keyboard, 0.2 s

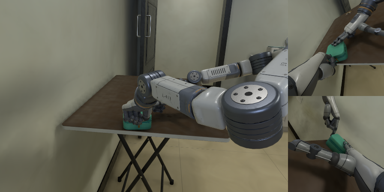R 71 358 827, -26 96 -8, -90 -27 -34, 96, tips 122 2 33, 27 154 81, 6 165 85, -9 32 68, -27 32 60. L 2 317 663, 4 99 12, 43 9 -90, 0, tips 27 -82 90, 19 -96 125, 5 -34 77, -9 -33 67, -19 -35 61. Camera 348, 1 30 96, 100 -3 0

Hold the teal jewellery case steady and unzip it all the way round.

R> x1 L> d11 f1 q1 j2
